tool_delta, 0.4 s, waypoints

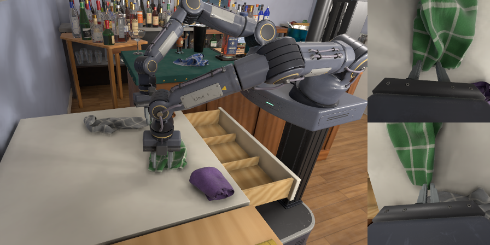R -116 476 844, 6 99 -14, -91 0 -41, 7. L -49 500 610, -1 99 11, 100 0 7, 38. Base. Camera 1301, 2 49 87, 100 -4 0

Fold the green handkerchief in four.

R500500500500500500497 L499499505500500500500 B500500500
